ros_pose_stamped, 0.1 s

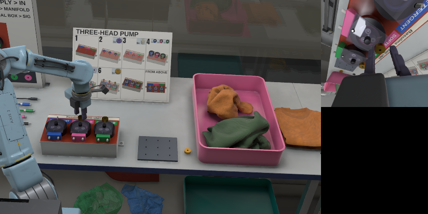R 476 -83 129, 0 0 -100, 68 73 0, 32. Camera -810 -322 1177, 79 -3 -61, 1 -100 5
pose: {position: {x: 0.4761, y: -0.0826, z: 0.1287}, orientation: {x: 0.364, y: 0.931, z: -0.002, w: 0.002}}
gripper: {position: 0.0323}

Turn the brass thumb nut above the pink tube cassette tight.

pose: {position: {x: 0.4811, y: -0.0864, z: 0.1287}, orientation: {x: 0.137, y: 0.991, z: -0.001, w: -0.002}}
